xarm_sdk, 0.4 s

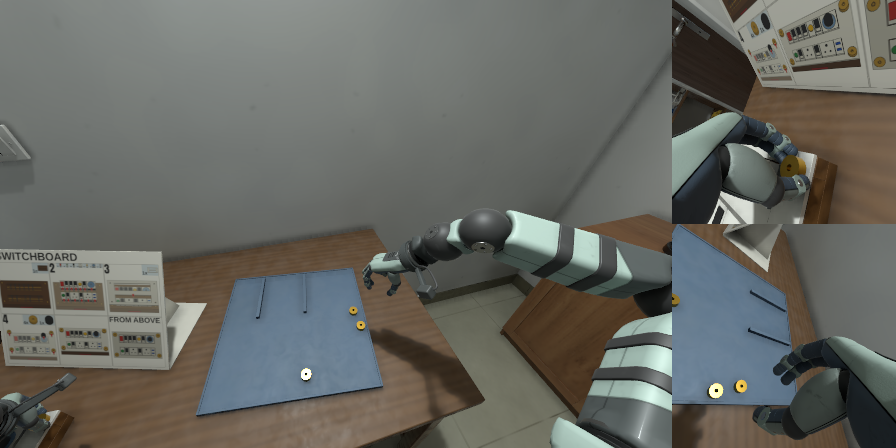R 446 -214 970, -1 0 -100, 70 71 0, 35, tips 13 15 104, 20 63 105, 5 63 105, -9 34 56. L 412 503 844, 1 0 -100, -64 -77 0, 20, tips 12 -24 105, 20 -56 105, 5 -57 105, -9 -34 56. Base. Camera 138 -22 1410, 78 -21 -59, -26 -97 0
right.set_servo_cartesian([446.1, -214.3, 970.0, -179.8, -0.4, 135.4])
right.set_gripper_position(373)
right.move_thumb(12.8, 15.4, 104.1)
right.move_index(19.6, 63.5, 105.1)
right.move_middle(4.9, 63.3, 105.4)
right.move_ring(-8.5, 33.6, 55.9)
left.set_servo_cartesian([412.0, 503.0, 843.6, -179.8, -0.2, -39.7])
left.set_gripper_position(211)
left.move_thumb(12.3, -23.8, 104.7)
left.move_index(19.5, -56.1, 105.1)
left.move_middle(5.2, -56.7, 105.4)
left.move_ring(-8.8, -33.7, 55.7)
base.move(0.0, 0.0, 0.0)

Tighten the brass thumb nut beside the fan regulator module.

right.set_servo_cartesian([445.6, -214.4, 970.2, -179.9, -0.5, 135.4])
right.set_gripper_position(374)
right.move_thumb(12.9, 15.3, 104.1)
right.move_index(19.5, 62.8, 105.5)
right.move_middle(4.9, 63.2, 105.6)
right.move_ring(-8.5, 33.6, 55.2)
left.set_servo_cartesian([411.3, 503.1, 843.8, -179.9, -0.4, -42.9])
left.set_gripper_position(191)
left.move_thumb(13.0, -26.9, 103.7)
left.move_index(19.5, -52.1, 105.6)
left.move_middle(5.2, -54.9, 105.1)
left.move_ring(-8.8, -33.7, 55.8)
base.move(0.1, -0.1, 0.0)
